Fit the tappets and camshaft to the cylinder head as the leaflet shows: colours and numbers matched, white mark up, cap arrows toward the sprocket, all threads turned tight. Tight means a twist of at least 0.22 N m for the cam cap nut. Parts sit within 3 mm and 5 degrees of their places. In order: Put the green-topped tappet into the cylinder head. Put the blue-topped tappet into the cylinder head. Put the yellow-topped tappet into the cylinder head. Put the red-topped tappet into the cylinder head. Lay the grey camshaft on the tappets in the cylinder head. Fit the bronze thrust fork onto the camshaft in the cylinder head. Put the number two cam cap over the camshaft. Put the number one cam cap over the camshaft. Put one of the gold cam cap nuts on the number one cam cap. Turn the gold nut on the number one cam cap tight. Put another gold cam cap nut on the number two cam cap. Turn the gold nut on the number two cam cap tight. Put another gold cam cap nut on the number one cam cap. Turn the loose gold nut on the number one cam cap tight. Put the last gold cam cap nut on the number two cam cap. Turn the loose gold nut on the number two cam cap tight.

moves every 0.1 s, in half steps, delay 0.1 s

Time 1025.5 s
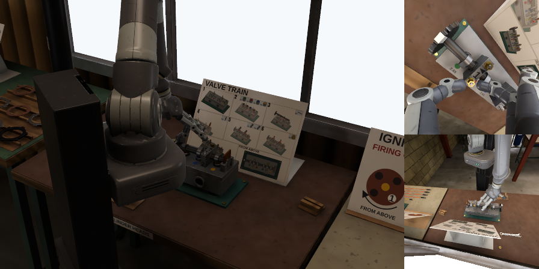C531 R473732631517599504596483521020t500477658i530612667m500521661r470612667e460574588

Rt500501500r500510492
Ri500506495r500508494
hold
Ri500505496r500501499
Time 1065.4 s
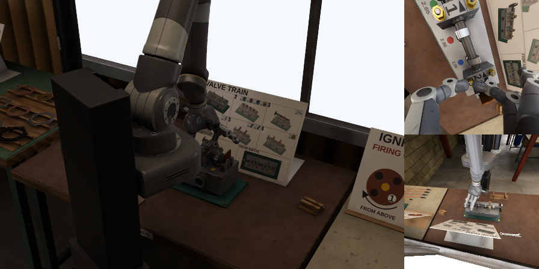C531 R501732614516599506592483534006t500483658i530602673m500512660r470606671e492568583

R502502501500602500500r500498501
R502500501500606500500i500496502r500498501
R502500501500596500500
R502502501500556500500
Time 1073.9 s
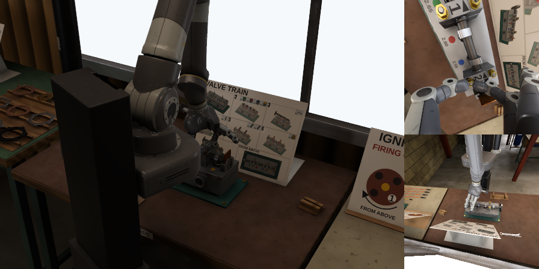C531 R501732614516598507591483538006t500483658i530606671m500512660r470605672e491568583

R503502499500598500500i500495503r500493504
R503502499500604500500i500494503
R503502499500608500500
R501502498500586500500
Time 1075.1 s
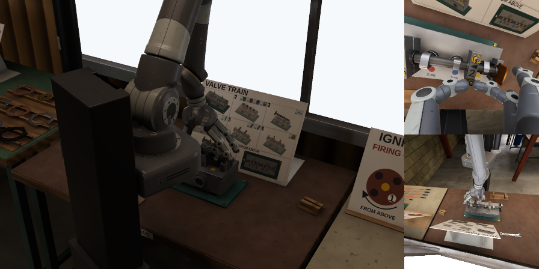C531 R501732614517598497597483483008t500482658i530597675m500513660r470599675e494570585

R500500500502388501500t500496500m500504500
R499500497500398500500
R500498500500408500500t500499500i500510495m500503500r500509494
R500498500500412500500t500501500i500516490r500516489
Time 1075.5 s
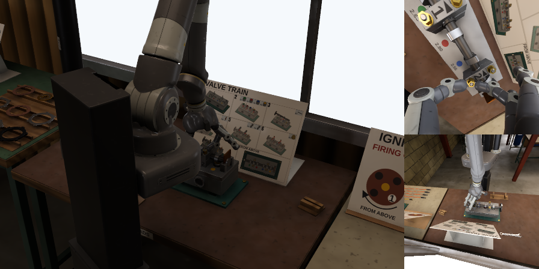C531 R501732614514599510580483557015t500479658i530600674m500517660r470601674e491568583

R501500498500414500500i500516490r500517488
R500500500500412500500i500515489r500515489
R500500500502402501500i500512491r500511492
R500500500502398501500r500508494
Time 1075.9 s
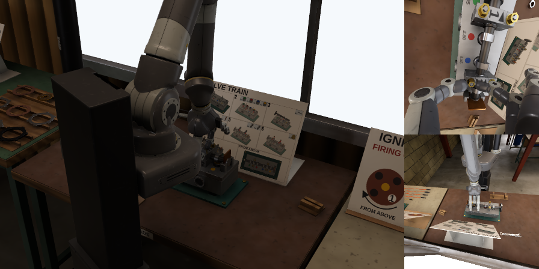C531 R500732614504599517523483596015t500480658i530620661m500518660r470620661e498568579

R503500499500434500500i500505496
R502500501500478500500
hold
hold
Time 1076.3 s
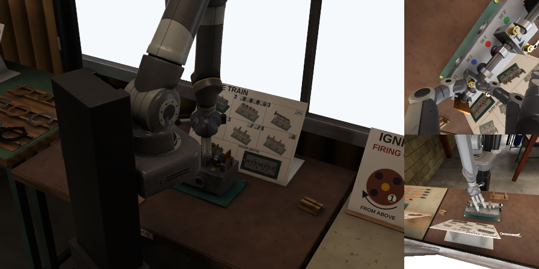C531 R500732614499599517494483598015t500480658i530625657m500518660r470624657e501568578

hold
hold
R500498500500486500500t500505500m500495500
R500498500500474500500
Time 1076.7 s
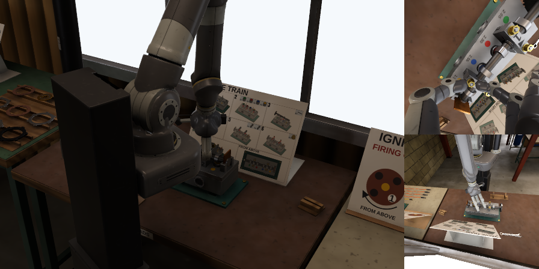C531 R500732614498599517490483598014t500480658i530625657m500517660r470624657e501568578

Rm500495500
R500500500500500500500t500501500m500495500
Rt500499500m500495500
R499500502500506500500t500500499m500499499
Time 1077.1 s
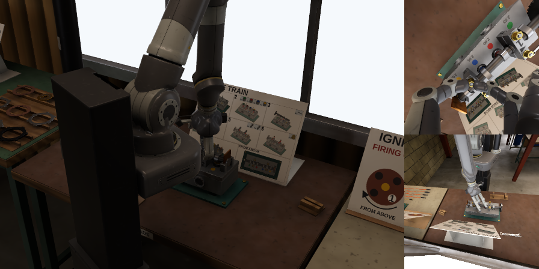C531 R500732614497598517484483597006t500483658i530625657m500512660r470624657e501568577

R500502500500510500500t500503498i500498502m500497497r500498501
R501502498500520500500i500495504r500496504
R500500500500556500500t500504498i500494505m500495498r500494505
R500500500500592500500t500504498i500493506m500494497r500492506e483498510
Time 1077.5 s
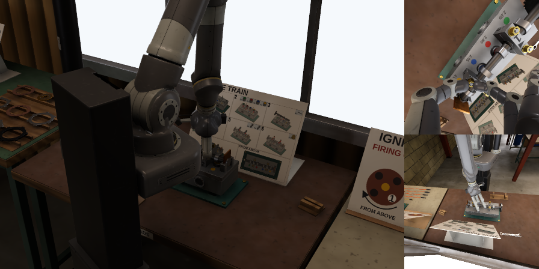C531 R500732614501599517507483598006t500483658i530620661m500513660r470621660e500568578

R500500500500606500500i500492506m500493497r500492506e474500516
R502500501500608500500t500505498i500492506r500492506
R502500501500606500500i500493505m500492496r500492505e475502519
R502500501500606500500t500506497i500492505r500492505
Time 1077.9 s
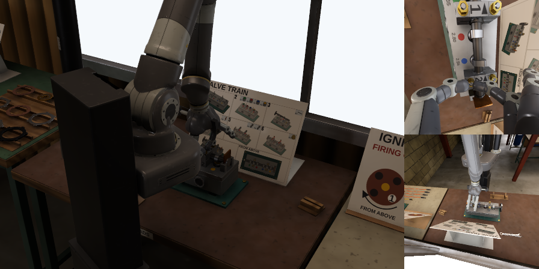C531 R501732614514599510583483554006t500483658i530611668m500512660r470609669e494568582

R502500501500600500500i500493505r500492505
R503500499500592500500i500494504r500492505
R503500499500592500500i500496502r500492505
R503500499500602500500i500500499r500494503
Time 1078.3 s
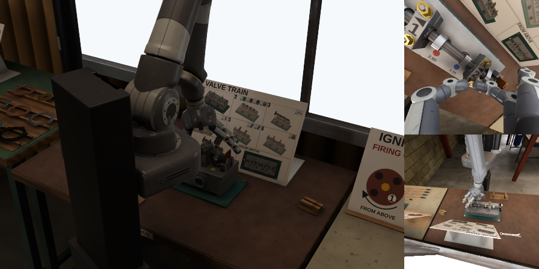C531 R501732614517598497597483483006t500483658i530603673m500512660r470600674e495570584

R503500499500592500500i500499500
R501500498500548500500i500496502
R501500498500512500500i500494503r500498501
hold
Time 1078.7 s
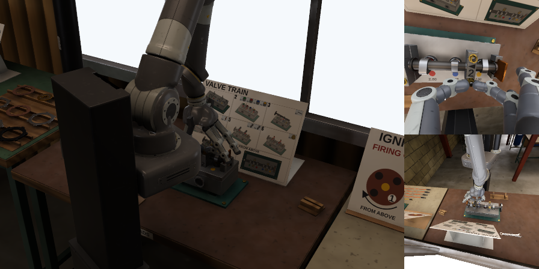C531 R501732614515598491586483453006t500483658i530599675m500512660r470597676e496571585

Ri500496502m500492495r500497501
Rt500503498i500499501m500495497r500499500
R501500498500502500500t500501500i500501499m500499500r500501499
R501500498500486500500t500499500i500502499m500501500
R501500498500440500500t500497500m500503500
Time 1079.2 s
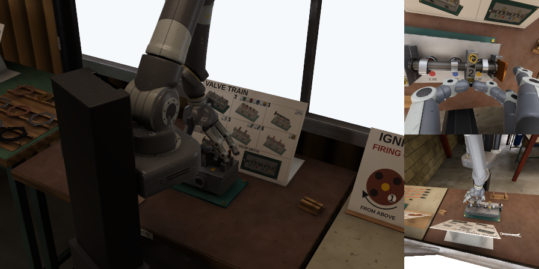C531 R501732614515598492588483456006t500483658i530599675m500512660r470596676e496571585

R500502500502402501500t500496500m500505500r500501500
R500500500502390501500t500496500
R500498500501392498500
R500500500501400498500t500499500i500512493m500502500r500513493e488490492
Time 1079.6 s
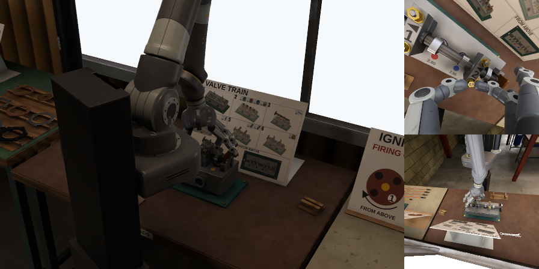C531 R501732614516599504596483522014t500479658i530600674m500516660r470597675e492569584

R498500499500408500500t500501500i500516490r500517490
R501498498500410500500i500519487r500516490
R503498499500410500500i500514490r500514490
R500500500500404500500i500509492r500511491
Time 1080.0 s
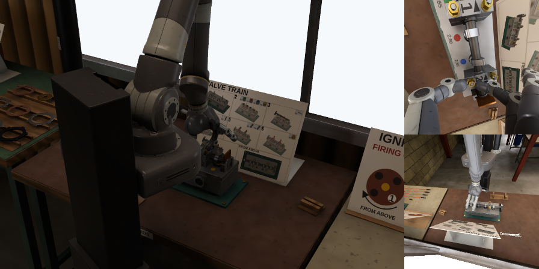C531 R501732614510598514557483580015t500479658i530617663m500518660r470614666e495568581

R500500500502396501500i500505496r500508493
R501500498502412501500i500503497
R503500499500456500500i500503497r500503497
Ri500504496r500503497
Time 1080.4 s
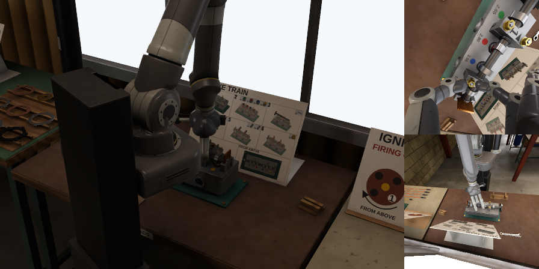C531 R501732614499598517493483598015t500479658i530621660m500518660r470619662e501568577

Ri500505496r500503497
R500500500i500505496r500503497
R500500500502506501500t500505500i500503497m500495500r500507494
R499500502500512500500
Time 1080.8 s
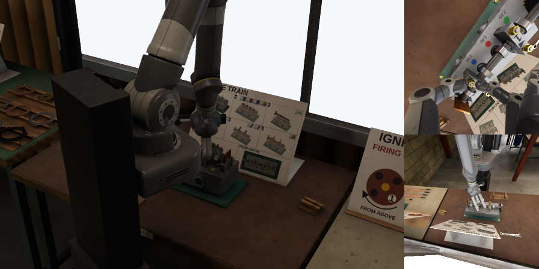C531 R500732614499598517494482598015t500480658i530625657m500518660r470617663e502569577

R501500503500514500500t500505500m500495500
R501498503500504500500t500504500m500495500
Rt500499500m500495500
R502500501500500500500t500500499m500498499
